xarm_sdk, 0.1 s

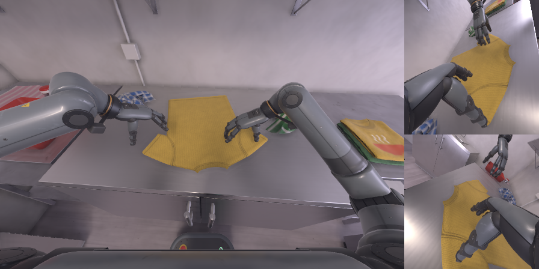R 475 -161 65, 0 2 -100, 4 100 2, 96, tips 17 -13 122, 29 106 123, 6 107 125, -18 107 121. L 443 185 130, 1 0 -100, -62 78 -1, 96, tips 17 13 122, 29 -106 123, 6 -107 125, -18 -107 121. Base. Head 0 49. Camera 128 -1 484, 66 0 -75, 0 -100 0
right.set_servo_cartesian([475.3, -161.0, 65.1, 178.7, -0.2, 177.5])
right.set_gripper_position(850)
right.move_thumb(16.9, -12.8, 121.9)
right.move_index(29.1, 106.0, 123.5)
right.move_middle(5.6, 107.0, 124.6)
right.move_ring(-18.0, 106.9, 121.1)
left.set_servo_cartesian([443.1, 184.6, 130.5, -179.6, 0.2, -141.6])
left.set_gripper_position(850)
left.move_thumb(16.8, 12.6, 122.0)
left.move_index(29.1, -106.0, 123.5)
left.move_middle(5.6, -106.9, 124.6)
left.move_ring(-18.0, -107.0, 121.0)
base.move(0.0, 0.0, 0.0)
head.move(0.0, 48.6)

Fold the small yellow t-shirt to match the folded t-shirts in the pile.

right.set_servo_cartesian([475.4, -160.4, 60.8, 179.2, -0.6, 177.5])
right.move_thumb(16.8, -12.7, 121.9)
right.move_index(29.1, 105.9, 123.5)
right.move_ring(-18.0, 106.8, 121.1)
left.set_servo_cartesian([446.6, 160.6, 113.8, -179.0, 0.4, -150.2])
base.move(0.2, 0.0, 0.0)
head.move(-0.1, 48.6)
